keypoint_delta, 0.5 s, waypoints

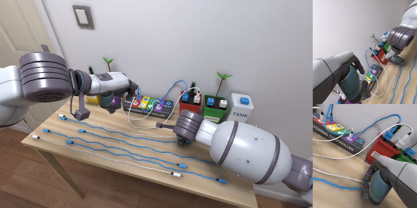R 131 577 428, 0 100 0, 33 0 94, 0, tips 24 44 133, 28 64 135, 9 54 86. L -110 338 402, 8 94 33, -68 30 -67, 13, tips 24 -35 133, 26 -82 135, 9 -55 92. Base. Camera 578, 1 65 76, 100 -2 0

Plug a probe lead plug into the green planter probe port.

R500500500500501500500501500t500503499i501498499m500500500 L500500501503499501497502495t500500500i500500500m500501499 B500500500
